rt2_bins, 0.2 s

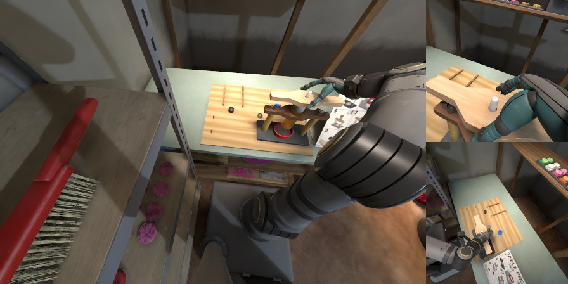R 447 -119 1036, 2 54 -84, 100 -2 0, 81, tips 13 -9 104, 18 87 105, 4 88 105. Base. Camera 6 167 1393, 51 6 -86, 12 -99 0

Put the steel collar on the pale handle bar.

0 128 126 136 128 128 128 0 128 128 128 128 128 128 128 128 128 128 128 128
